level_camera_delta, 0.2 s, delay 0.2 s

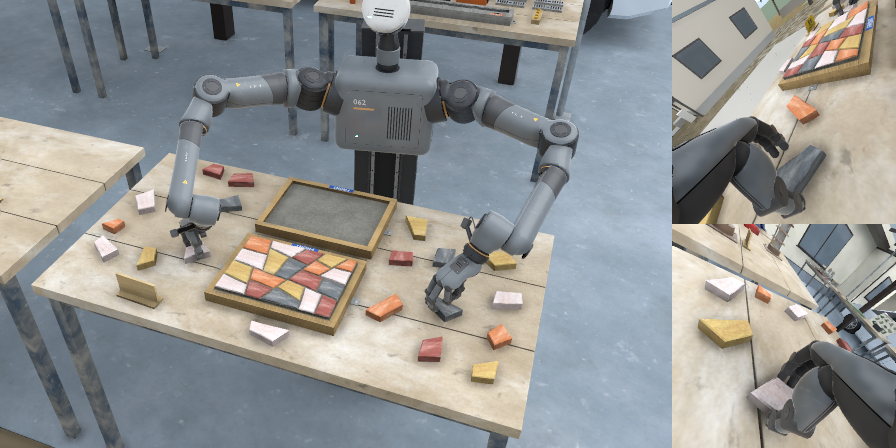R -399 1195 1380, 0 100 -1, -51 1 86, 42, tips 17 15 124, 26 73 125, 6 73 125, -13 40 64. L 274 1174 1161, 0 100 1, 86 -1 51, 63, tips 17 -7 124, 27 -87 125, 6 -87 125, -13 -40 67. Base. Camera 1190, 0 63 78, 100 0 0

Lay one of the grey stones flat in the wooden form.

R527477508500506500485t501517497i499491499m500490498r500500496 L500500500500500500501t500500500i500500500m500500500r500500500 B500500500
